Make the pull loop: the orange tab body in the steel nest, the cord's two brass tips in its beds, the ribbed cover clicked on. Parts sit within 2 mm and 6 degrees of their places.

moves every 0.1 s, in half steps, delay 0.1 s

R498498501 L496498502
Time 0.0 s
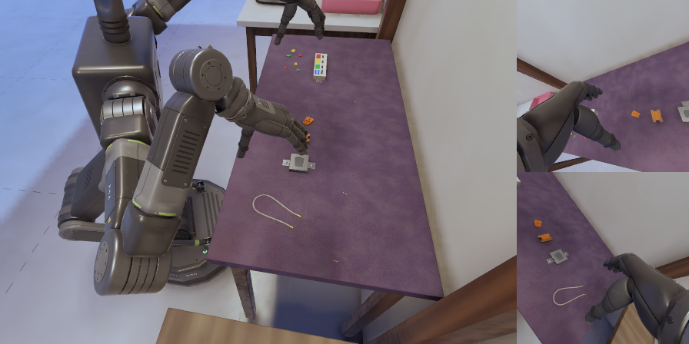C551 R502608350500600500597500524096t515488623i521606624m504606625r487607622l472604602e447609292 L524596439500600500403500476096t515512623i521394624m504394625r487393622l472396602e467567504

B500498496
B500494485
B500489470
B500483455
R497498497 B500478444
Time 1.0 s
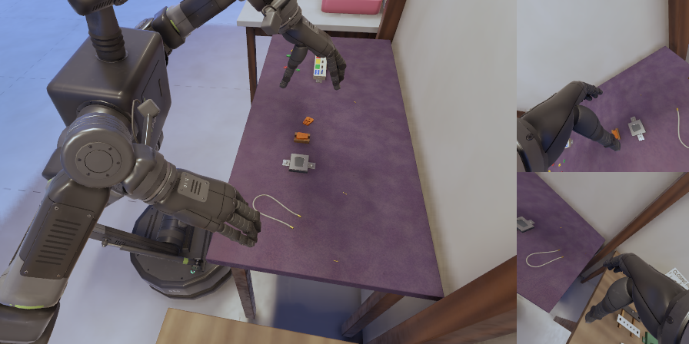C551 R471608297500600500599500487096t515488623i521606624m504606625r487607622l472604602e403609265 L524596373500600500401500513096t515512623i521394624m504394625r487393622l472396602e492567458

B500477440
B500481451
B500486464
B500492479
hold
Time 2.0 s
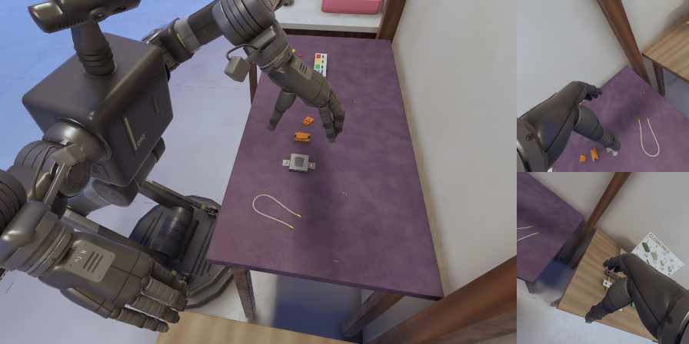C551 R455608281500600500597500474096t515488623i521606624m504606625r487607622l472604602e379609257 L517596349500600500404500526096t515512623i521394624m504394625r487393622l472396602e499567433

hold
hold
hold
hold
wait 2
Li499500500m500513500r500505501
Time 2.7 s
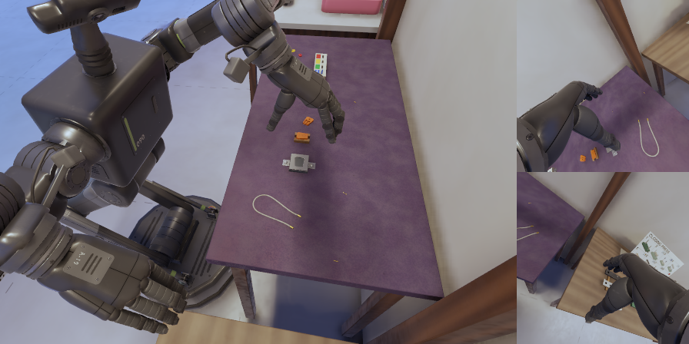C551 R455608281500600500597500474096t515488623i521606624m504606625r487607622l472604602e379609257 L517596349500600500404500526096t515512623i521394624m504394625r487393622l472396602e499567433

Li497500500m500539491r500528499l501515506
Li495500500m501556468r501560477l505546502
Li495500500m502545454r502558452l507563477
Lm502522461r505533448l506546454
Lr502507469l504518458
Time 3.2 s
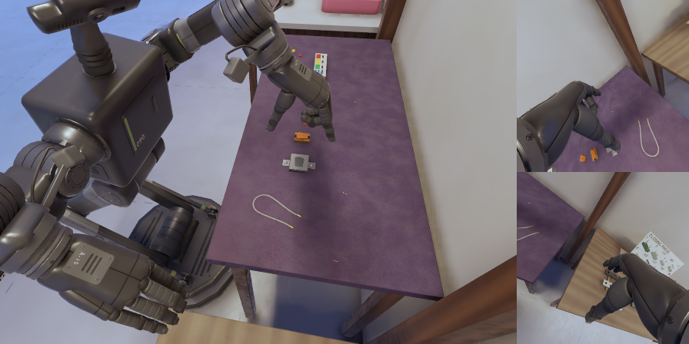C551 R455608281500600500597500474096t515488623i521606624m504606625r487607622l472604602e379609257 L517596349500600500404500526072t515512623i515395624m506455581r490460578l478461582e499567433

Lr500500489l500500480
Lm500500498r500500497l501500496
Ll501499497
Ll501500498
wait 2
L502508519500502500500t500496501i500509502
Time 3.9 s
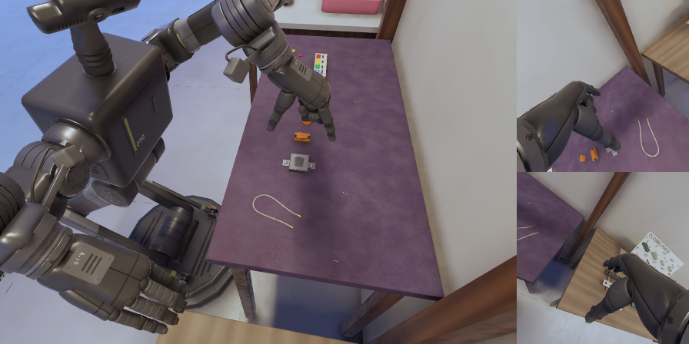C551 R455608281500600500597500474096t515488623i521606624m504606625r487607622l472604602e379609257 L517596349500600500404500526071t515512623i515395624m506456575r490460566l479461560e499567433

L507520539500504500500t500491502i500515502
L515536566500508500500t500489501i500516497
L518546584500510500500t500488500i500512492
L521554598500512500500t499490496i500510485
L520558603500512500500t500490490i501510486e508546609
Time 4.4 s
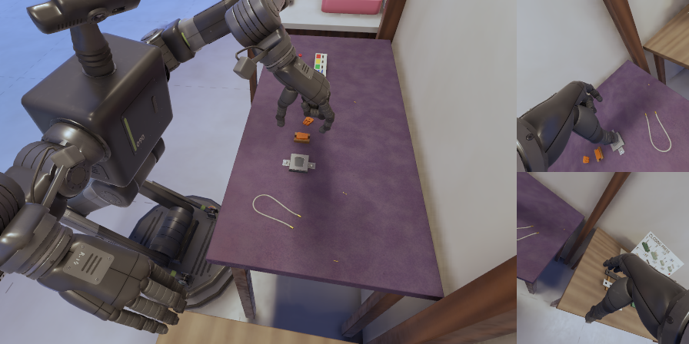C551 R455608281500600500597500474096t515488623i521606624m504606625r487607622l472604602e379609257 L522607367500600500406500534042t515495623i515419614m506456575r490460566l479461560e503575451

L520560603500512500500t501488483i502510491e499548613
L520560601500512500500t501490486i501503497e489552611
L520560603500512500500t500490491i500503499e480554610
L522560602500512500500t499498501i500504499m500500499l500499499e470554608
L522560602501512502500t500489498i502514495m500500497r500499498l500500498e460552606
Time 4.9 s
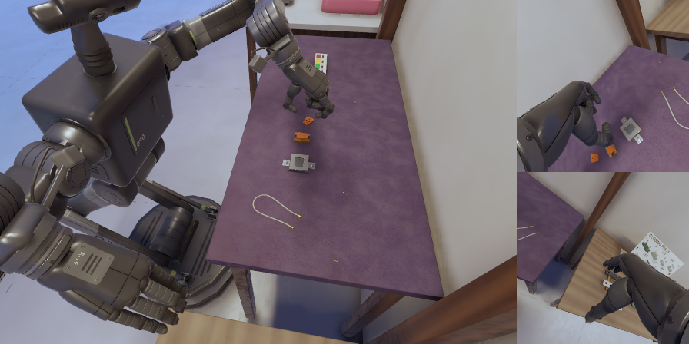C551 R455608281500600500597500474096t515488623i521606624m504606625r487607622l472604602e379609257 L528623393500600500410500544024t516481608i517428607m506456574r490460566l479461560e500588480

L522558602500512500500t500498499i500501500m500501500r500499500l500500499e451548599
L522560602500512500500t501490496i501507498m500500499r500500499l500500499
L522560602500514500500t501503500i499493503m500500502r500500501l500500501
L522558602500514500500i499495501m500500501
L522558602500512500500t500505501
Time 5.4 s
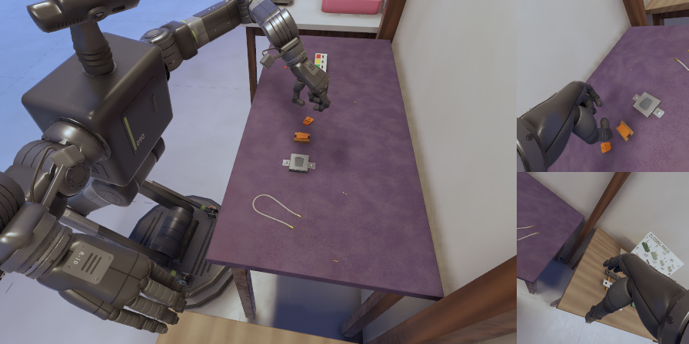C551 R455608281500600500597500474096t515488623i521606624m504606625r487607622l472604602e379609257 L533637416500600500415500553019t517477606i517429607m506457574r490460566l479461559e485600503

L521560600500510500500
L522562596500510500500
L518566578500510500500
L512572556500508500500
L505574531
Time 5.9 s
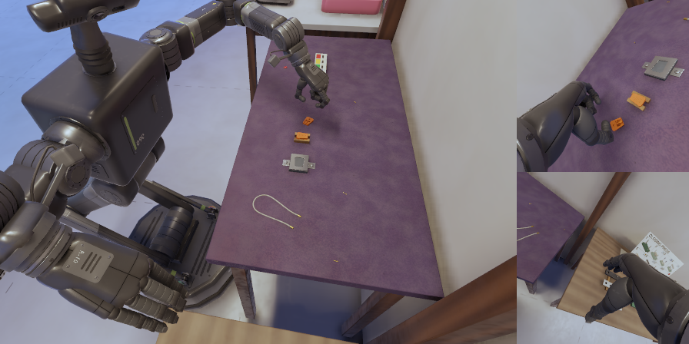C551 R455608282500600500597500474096t515488623i521606624m504606625r487607622l472604602e379609257 L538656438500600500420500560021t517479607i517427607m506457574r490460566l479461560e471606514

L502570514
L502556504
L500544500
L500524500
hold
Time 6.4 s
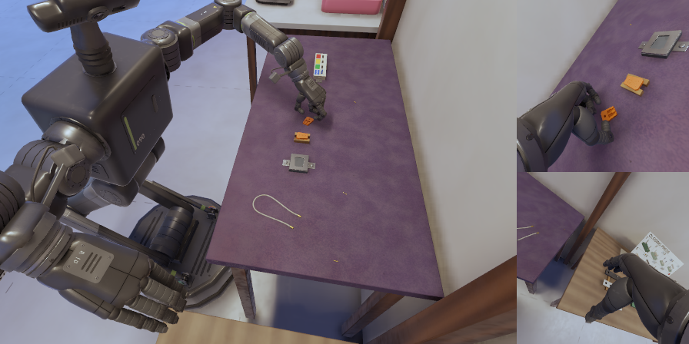C551 R455608281500600500597500474096t515488623i521606624m504606625r487607622l472604602e379609257 L538668439500600500420500561021t517479607i517427607m506457574r490460566l479461560e470609515

L500500500
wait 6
L500496500
hold
hold
hold
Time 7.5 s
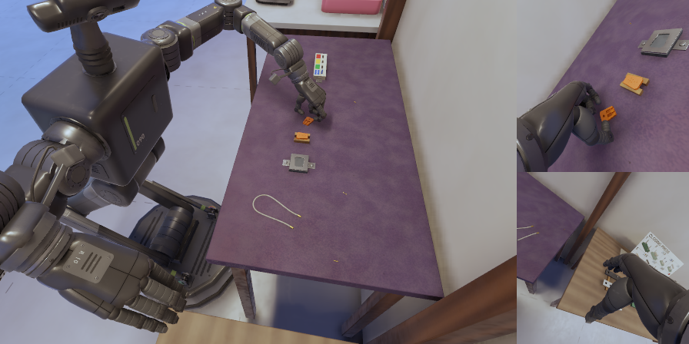C551 R455608281500600500597500474096t515488623i521606624m504606625r487607622l472604602e379609257 L538667439500600500420500561021t517479607i517427607m506457574r490460566l479461560e470609515

L501508502
L502516504500502500500
L501520502e504496498
L500516500
L500508500
hold
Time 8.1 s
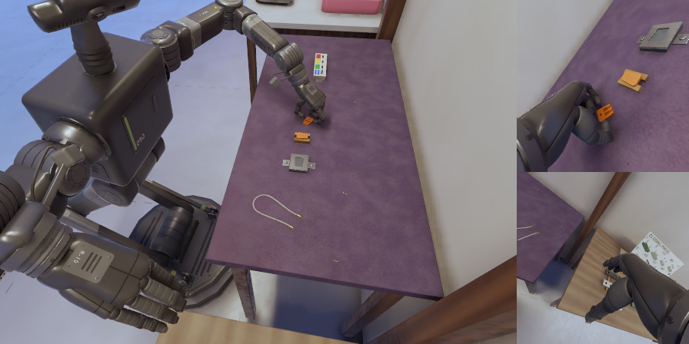C551 R455608281500600500597500474096t515488623i521606624m504606625r487607622l472604602e379609257 L538671439500600500421500561021t517479607i517427607m506457574r490460566l479461560e471609514

hold
Lt500497500i500502501
Lt501495500i501505501
hold
Li501505500
Lt500498500i500506500
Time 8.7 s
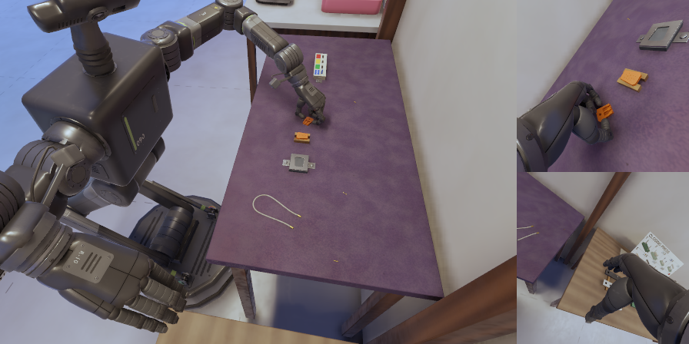C551 R455608281500600500597500474096t515488623i521606624m504606625r487607622l472604602e379609257 L538672439500600500421500561014t517474607i518433608m506457574r490460566l479461560e471609514

hold
Lt500498500i500506500
Lt500501499i500501499
Lt500498499i501503498m500500499r500500499l500500499
Lt500495498i501505497m500500497r500500497l501500497
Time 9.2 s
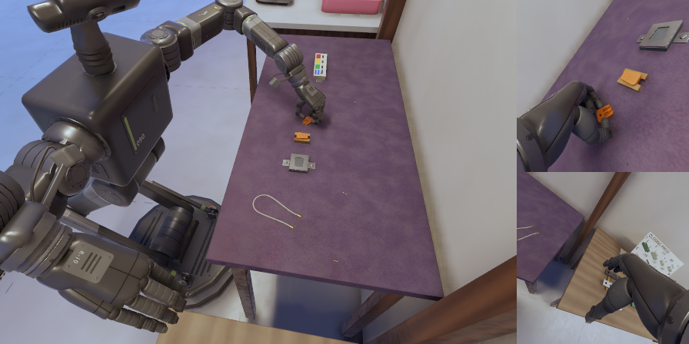C551 R455608281500600500597500474096t515488623i521606624m504606625r487607622l472604602e379609257 L538671439500600500421500561012t517474606i518437608m506457574r490460566l479461559e471609514

Lt500494498i501506497
Lm500500497r500500497l501499497
Lm500500497r500500497l501500497
Lm500500497
Lm500500497r500500497l500500498
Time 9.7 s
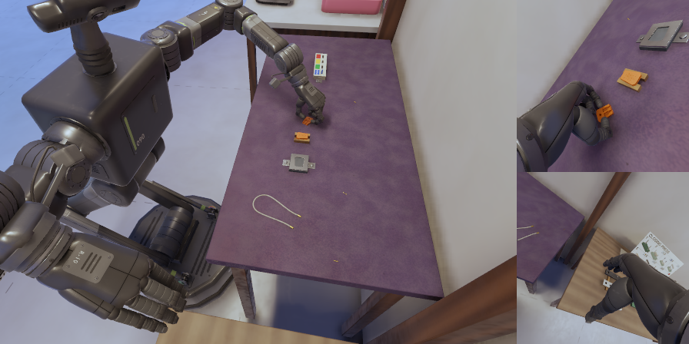C551 R455608281500600500597500474096t515488623i521606624m504606625r487607622l472604602e379609257 L538671439500600500421500561011t517472607i518436608m506457569r491460562l480461555e471609514

hold
L500490500m500500497r499500497l500499498
L500474500
L499456494500498500500m500500497r500499498l500499498
L494444483500494500500
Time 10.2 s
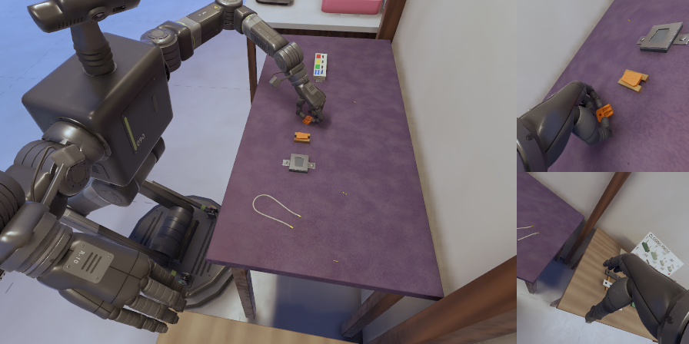C551 R455608282500600500597500474096t515488623i521606624m504606625r487607622l472604602e379609257 L538668439500600500421500561011t517472607i518436608m506457565r490460558l479460552e470608515

L488448455503486501500
L479468424504478500500m500499499r499499499l500499499
L473486398504470500500
L471496388504466500500e590500422
L469498384504466500500m500499499r500498499e597498403
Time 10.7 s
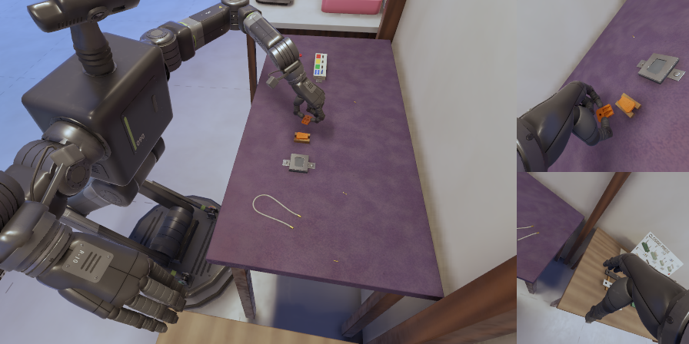C551 R455608281500600500597500474096t515488623i521606624m504606625r487607622l472604602e379609257 L534660423500600502411499546011t517472607i518436608m506456563r490458556l478458551e484608504

L469498384505466498500e596498384
L471504392505466498500e586504375
L474512400504468498500e571508375
L479524426502476499500
L487532462
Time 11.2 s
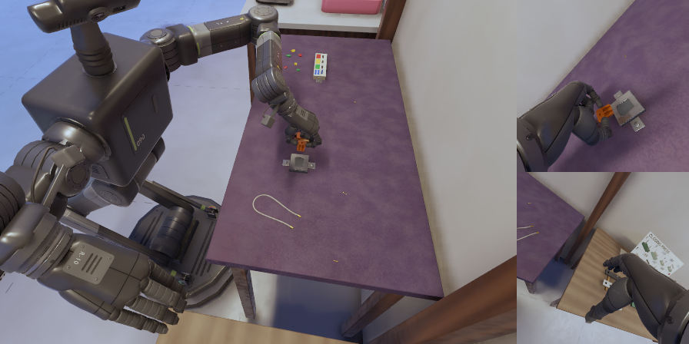C551 R455608281500600500597500474096t515488623i521606624m504606625r487607622l472604602e379609257 L527662395500600506402498520012t517472607i518436608m506455562r490457556l478458551e504609475

L494528492500496500500
L499516503
hold
hold
L498498501
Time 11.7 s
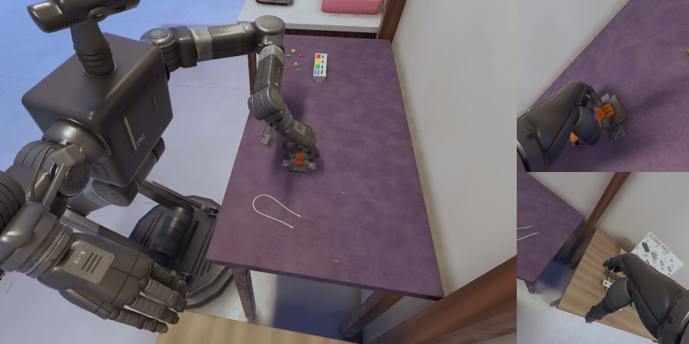C551 R455608281500600500597500474096t515488623i521606624m504606625r487607622l472604602e379609257 L526667392499600507401498516012t517472607i518436608m506455562r490457556l478458551e504612473

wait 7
L499498503
hold
hold
L501502508498502501500
L502506510496502502500
L501508508
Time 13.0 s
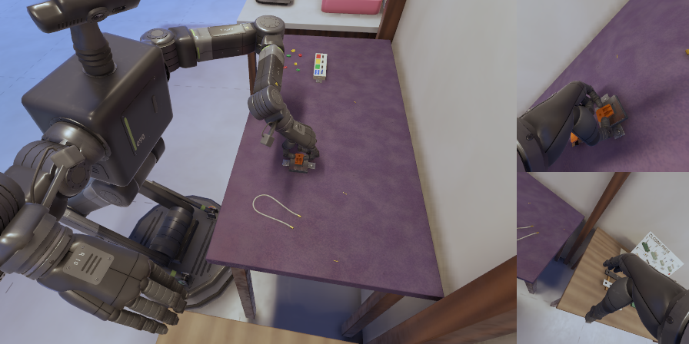C551 R455608281500600500597500474096t515488623i521606624m504606625r487607622l472604602e379609257 L526667393499600506401498517012t517472607i518436608m506455562r490457556l478458551e504612474

L502506504
hold
L499500498
L497500497
L498500495
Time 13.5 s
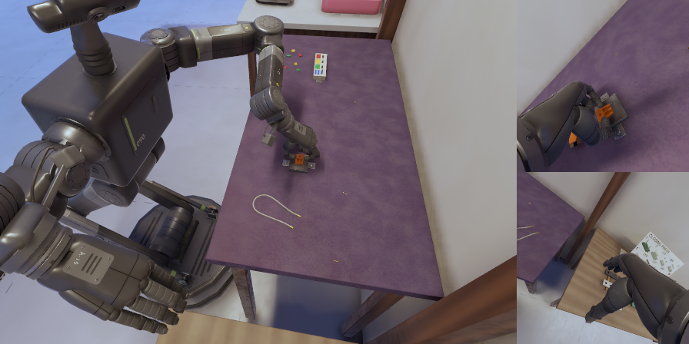C551 R455608281500600500597500474096t515488623i521606624m504606625r487607622l472604602e379609257 L526668393499600505402498517012t517472607i518436608m506455562r490457556l478458551e504613474

L498500495
L498500495
L499500498495500502500
L499502503490500502500
L501500506489500501500
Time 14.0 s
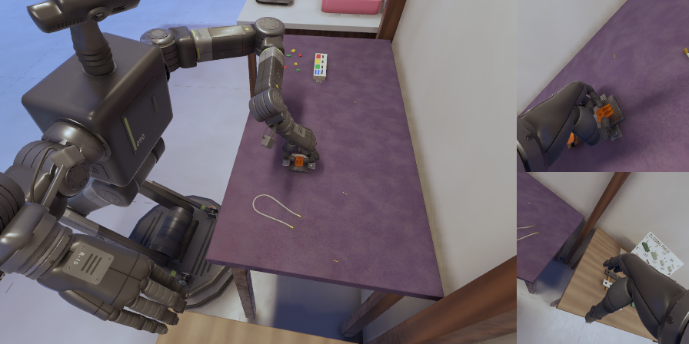C551 R455608281500600500597500474096t515488623i521606624m504606625r487607622l472604602e379609257 L526669391498600502402497517012t517472607i518436608m506455562r490457556l478458551e504614474

L498500505491500500500
L500500504494500501500
hold
hold
hold
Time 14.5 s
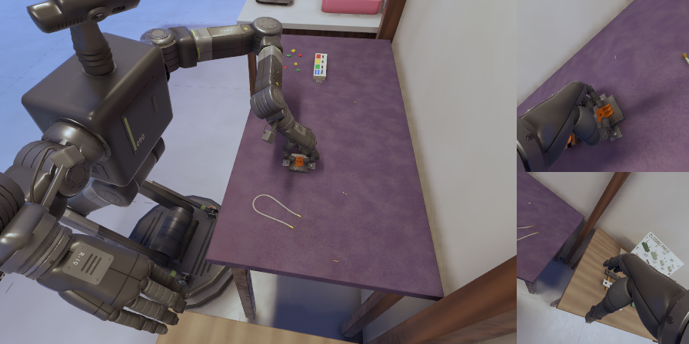C551 R455608281500600500597500474096t515488623i521606624m504606625r487607622l472604602e379609257 L526669392497600498402498518012t518472607i518436608m506455562r490457556l478458551e503614477

hold
Lt500498498i501503499
Lt499500500i500501500
Lt500501500i500499500
Lt499502500i499498500
Lt500503500i500497500
L498498501t499504500i499496500
Lt500504500i499492500m500501504r500502504l500501503
Li499492500m500502507r500501503
Li499493500m500501508r500502507l501502506
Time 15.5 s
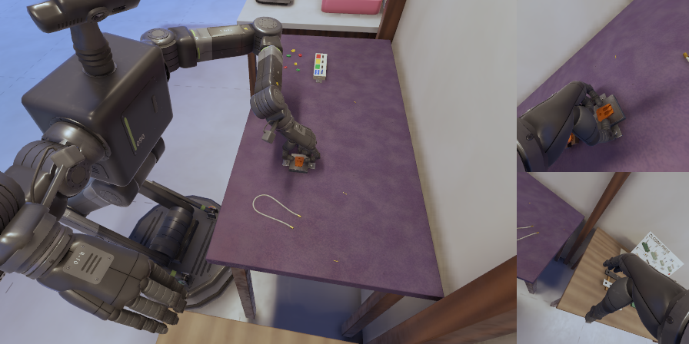C551 R455608281500600500597500474096t515488623i521606624m504606625r487607622l472604602e379609257 L526669392497600498402498518020t517478607i517428608m506456566r490458559l478459553e503614477

Lm500500506r500500504l500501503
L500488500m500500505r500500504
L500470500t500500499i500499500r500500502l500500502
L499458492500514500500i500502500r500500502
L498456477500534500500i500503500e501472502
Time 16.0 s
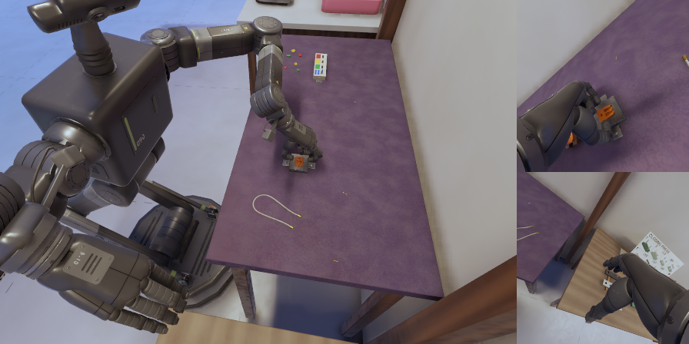C551 R455608281500600500597500474096t515488623i521606624m504606625r487607622l472604602e379609257 L526665391497600498402498520022t517478606i516425608m506457574r490459564l478461557e503612477

L498466461499550498500t500495500i501505500r500501502l501500502e502476499
L496482453499558498500t500490500i501509500e503488497
L495496450499564498500t500498500i500501499e504498494
L496498449497564497500t500499499i500502499m500500499r500500499l500500499e504500489
L496498449497564497500t500502500i500504500m500500501r499500500l500500501
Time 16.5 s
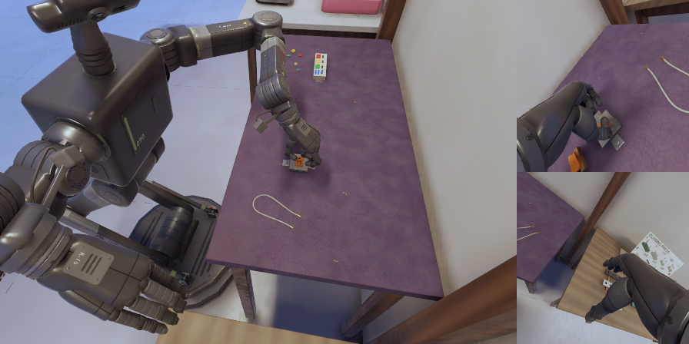C551 R455608281500600500597500474096t515488623i521606624m504606625r487607622l472604602e379609257 L525660379498600499424499565014t517473606i517431607m506457574r490460566l479461559e504609475

L495498452497564499500t500499501i500504501r500500501l500500501
L495498452499564498500t500497501i500504501m500500501r500500501l500500501
L495498452499564498500t500496500i500503500
L495498452499566498500t500498500i500501500
L497498451499564498500t500499499i500503499m500500499r500500499l500500499
